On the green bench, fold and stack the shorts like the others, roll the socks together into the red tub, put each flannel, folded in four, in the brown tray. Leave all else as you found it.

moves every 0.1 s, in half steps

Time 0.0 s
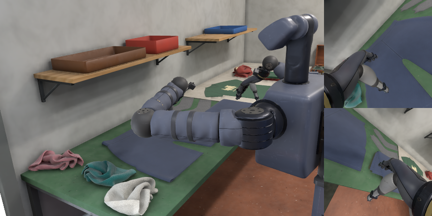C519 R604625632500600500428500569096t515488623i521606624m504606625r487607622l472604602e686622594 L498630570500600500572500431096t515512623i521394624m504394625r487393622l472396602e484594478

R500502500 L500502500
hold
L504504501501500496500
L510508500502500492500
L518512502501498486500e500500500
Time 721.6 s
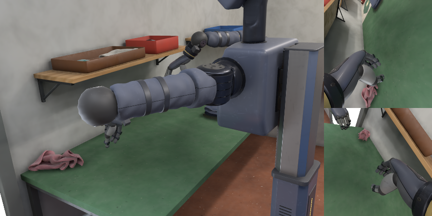C519 R513591594500600501400500506041t515519624i521575625m504575625r487576622l472577609e608551630 L445626519472595512460500408031t515476624i521430625m504430625r488429622l472427609e463558418

L503498505504502499500
L506494510507504497500
L508490512509504498500
L510484519513504497500
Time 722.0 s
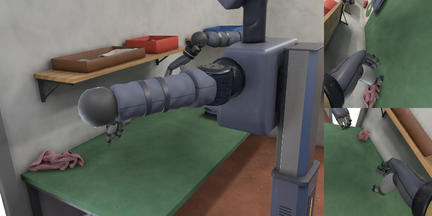C519 R513591594500600501400500506041t515519624i521575625m504575625r487576622l472577609e608551630 L446625521473595517458504409031t515476624i521430625m504430625r488429622l472427609e463559418

L511480523515506495500e502496500
L510476527517506496500e500494500
L510470531521506497500e500498498
L509466533525506497500e503498497
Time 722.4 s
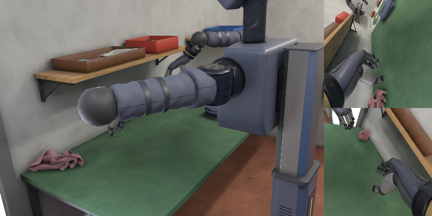C519 R513591594500600501400500506041t515519624i522575625m504575625r487576622l472577609e608551630 L449618528477592532454519413031t515476624i521430625m504430625r488429622l472427609e463559418

L505462532527504498500e501502496
L501456533529502498500e505500497
L496450534531498499500e503500497
L492446535531496501500e501502496
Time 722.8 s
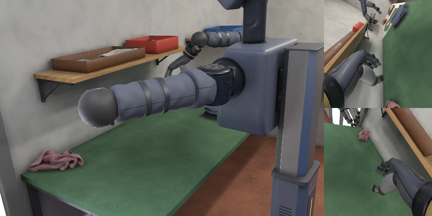C519 R513591593500600501400500506041t515519624i522575625m504575625r487576622l472577609e608551630 L449607536478583551455538419031t515476624i521430625m504430625r488429622l472427609e463559418

L487446532530492503500e501504496
L477446528530488503500e501502496
L470446522530486503500e501502496
L463448518526482504500e501500494
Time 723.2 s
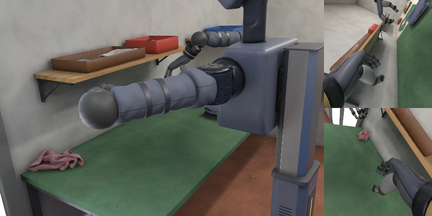C519 R513591594500600501400500506041t515519624i522575625m504575625r487576622l472577609e608551630 L444594543471570565461554425031t515476624i521430625m504430625r488429622l472427609e463560418

L458452513521478505500e501500496
L454458506518476504500e500500498
L451468499514474503500e501500496
Re500494500 L450478495508472502500e503500497
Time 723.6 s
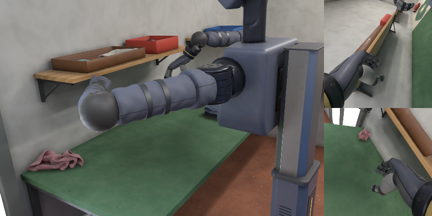C519 R513591594500600501400500506041t515519624i521575625m504575625r487576622l472577609e608551630 L433585544457561566473561426031t515476624i521430625m504430625r488429622l472427609e464561417

L451488489502472500500e503498497
L456498486496474499500e503500497
L453502481490474498500e500494500
L451512479485478493500l493496501e500490500
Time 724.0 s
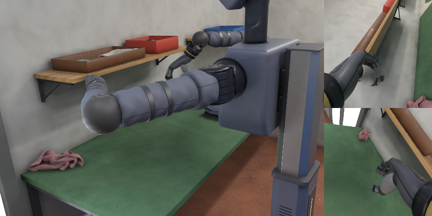C519 R514591593500600501400500506041t515519624i522575625m504575625r487576622l472577609e609551630 L427585540446563555486558420031t515476624i521430625m504430625r489429622l482431608e464563417

L454520477482482490500l491495501e500488500
L460528479478486487500l489495501e497488505
L471532485472492490500l488495501e493492511
L472540488465498492500l486495501e490494518
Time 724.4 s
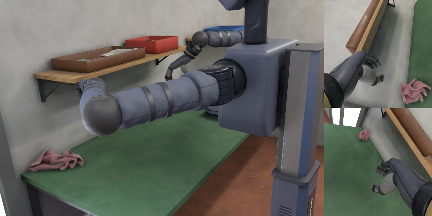C519 R514591593500600501400500506041t515519624i521575625m504575625r487576622l472577609e608551630 L421589534443571541494546412031t515476624i521430625m504430625r488429622l476428609e465563416

L495532495462508498500l489497500e490500516
L513526489463514502500l497500500e493506513
L523524487467520501500l503502500e493508513
L523528487471524500500l506503500e493506513
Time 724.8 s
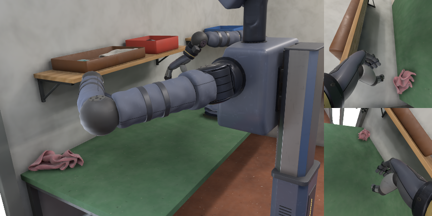C519 R513591594500600501400500506041t515519624i521575625m504575625r487576622l472577609e608550630 L422595532446580527485522404031t515476624i521430625m504430625r488429622l468425609e463565419

L521540490472526498500e493508515
L518552494475528494500e492514517
L516564493479526493500e494522517
L514572491481524492500e494524517
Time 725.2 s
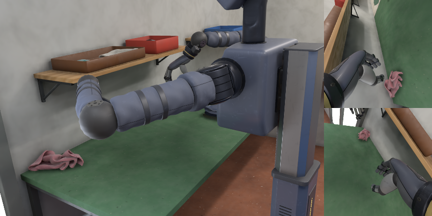C519 R513591594500600501400500506041t515519624i522575625m504575625r487576622l472577609e608551630 L427608530454586521465504407031t515476624i521430625m504430625r488429622l472428609e462568422

L514570491486522491500e497524514
L514564493488520489500
L513556495492518490500
L515546497494516492500
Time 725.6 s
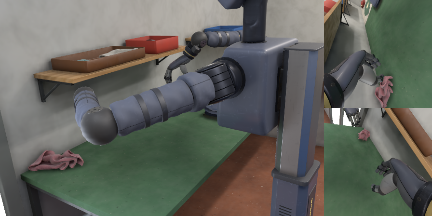C519 R513591594500600501400500506041t515519624i521575625m504575625r487576622l472577609e608550630 L430621528464591520451500413031t515476624i521430625m504430625r488429622l472428609e461573425

L513538495495514493500
L511528496497510495500
L509522498498506498500
L504514499498504498500
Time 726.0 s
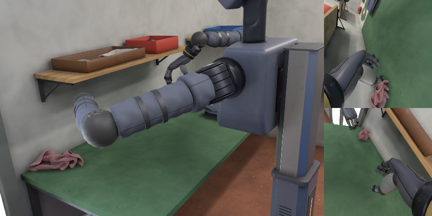C519 R513591593500600501400500506041t515519624i522575625m504575625r487576622l472577609e608550630 L433626528468592521446500416031t515476624i521430625m504430625r488429622l472428609e461575426

hold
hold
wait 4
L500500500
hold
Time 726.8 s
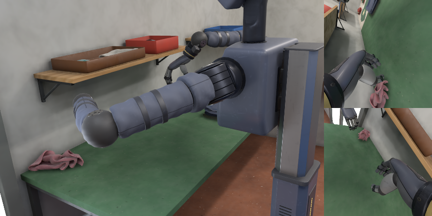C519 R513591594500600501400500506041t515519624i521575625m504575625r487576622l472577609e608550630 L433626528469593520445500416031t515476624i521430625m504430625r488429622l472428609e461576426

hold
hold
L492514506503502505500r500501500
L483526513506504510500l500501500
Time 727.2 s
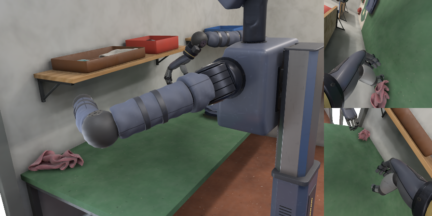C519 R513591593500600501400500506041t515519624i522575625m504575625r487576622l472577609e608550630 L432628528467592522444500417031t515476624i521430625m504430625r488430622l472428609e461576427

L478536518508506512500t500496500i500502500m500501500
L475536519510506512500t500499500r500501500
L475542519511506513500t500495499i500503499l500501500
L473544519511506515500t500501500i500499500r500501500l500501500
